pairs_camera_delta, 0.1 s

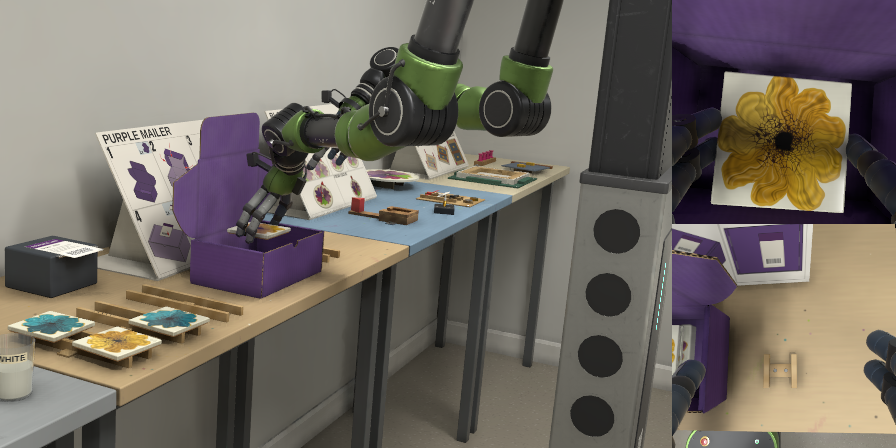R -23 -137 1937, -50 79 36, 37 -18 91, 116, tips 0 -67 146, 12 66 146, -12 66 146. L -146 8 1755, -42 83 36, 44 -16 88, 85, tips 0 51 146, 12 -51 147, -12 -51 147. Base. Camera 491, 6 -97 -21

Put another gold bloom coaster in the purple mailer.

R: position x=+0 y=+0 z=+0 thumb thumb_x=+0 thumb_y=+0 thumb_z=+0 index index_x=+0 index_y=+0 index_z=+0 middle middle_x=+0 middle_y=+0 middle_z=+1 | L: position x=-11 y=+32 z=+11 rotation rx=+0.1 ry=+0.4 rz=+0.5 grip=-15 thumb thumb_x=+0 thumb_y=-14 thumb_z=+0 index index_x=+0 index_y=+12 index_z=+0 middle middle_x=+0 middle_y=+12 middle_z=+0 | base forward=+0 left=+0 turn_left=+0.0
